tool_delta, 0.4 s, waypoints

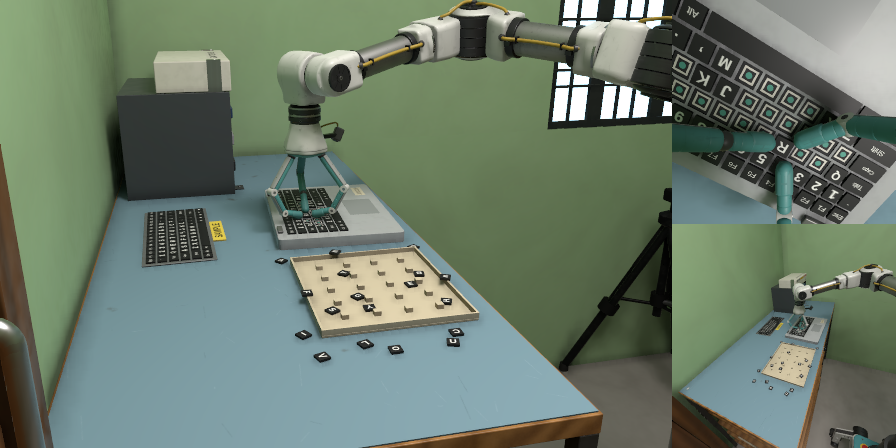R -58 413 1188, 0 100 0, 19 0 -98, 20, tips 0 -15 167, 14 8 168, -15 9 167. Base. Camera 415, 0 33 95, 100 0 0

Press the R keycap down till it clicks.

R500497494500500500501t500498501i500500500m500500500 B500500500
